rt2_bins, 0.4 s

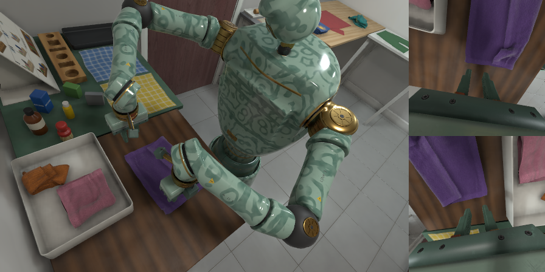R 534 -150 109, -6 -2 -100, 100 -3 -6, 26. L 517 106 115, -1 -1 -100, -100 1 1, 26. Base. Camera 714 263 716, -51 -37 -78, -76 62 21

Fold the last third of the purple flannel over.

0 89 144 90 128 140 128 195 90 112 89 127 141 128 195 128 128 128
